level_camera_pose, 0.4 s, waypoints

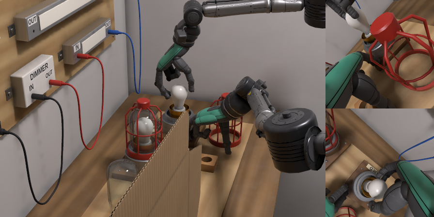R 41 589 1295, 33 94 -8, -91 34 24, 55, tips 15 11 124, 24 82 126, 6 81 126, -10 40 66, -21 39 60. L 120 700 1199, -7 100 4, 83 8 -56, 96, tips 15 12 123, 23 -106 124, 6 -107 125, -10 -41 67, -21 -39 60. Base. Camera 736, 0 45 90, 100 1 0
R510647574533594492409534524055t500500500i500500500m500500500r500500500l500500500 L530675550493600504583508444096t500500500i500500500m500500500r500500500l500500500 B500500500

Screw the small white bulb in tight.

R510647574529594517418534453036t500512500i500489500m500489500 L530677550496600503583505444096i499500500m501502501l501500500
